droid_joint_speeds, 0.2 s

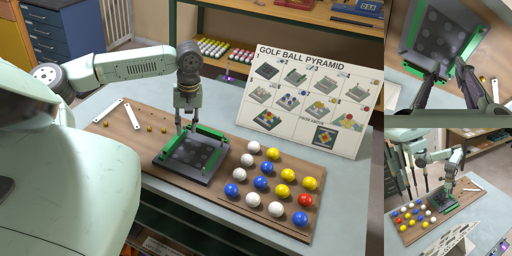R joints -38 110 77 104 68 97 95, 666 -142 95, 0 0 -100, -27 96 0, 33. Torso joints 593. Base. Camera -50 -296 703, 75 14 -64, 22 -98 4

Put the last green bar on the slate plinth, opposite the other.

[0.18, 0.09, 0.15, -0.22, -0.03, -0.06, -0.65, 0.72, 0.000, 0.000, 0.000, 0.00]
